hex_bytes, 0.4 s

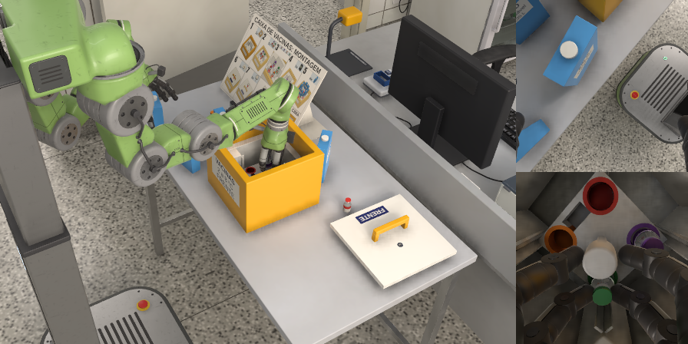R 55 1234 1354, -9 100 1, 27 1 96, 25, tips 18 -20 146, 18 21 146, -18 13 148, -18 -14 148. L -276 1127 1463, 37 92 -15, -35 -1 -94, 126, tips 18 74 147, 18 -74 147, -18 -74 147, -18 74 147. Base. Camera 1355, 1 68 73, 100 -1 0

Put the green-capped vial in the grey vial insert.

7FF7F9853800800800CDF800800800800800800800800800800800800800800800800800800000800800800800800800800800800800800800800800800
